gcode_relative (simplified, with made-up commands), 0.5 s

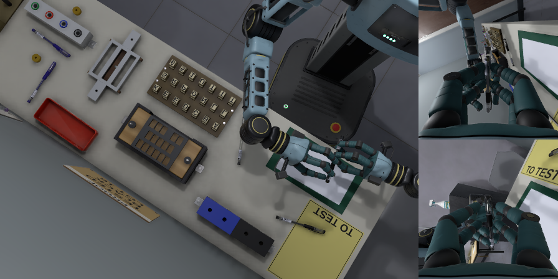R 433 -24 157, 5 98 -17, 26 -17 -95, 24, tips 19 -20 131, 19 20 131, -19 19 131, -19 -19 131. L 376 -5 132, 0 -99 -12, 37 12 -92, 5, tips 19 10 131, 19 -11 131, -19 -11 131, -19 10 130. Base. Camera 594 -286 1186, -10 -5 -99, -40 91 -1

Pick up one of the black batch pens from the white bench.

T1 G91 G1 X9.3 Y-26.8 Z8.4 A-25.0 B6.7 C-8.7 S24.3
T2 G91 G1 X20.9 Y-7.7 Z-5.2 A23.7 B-12.7 C-10.5 S0.0
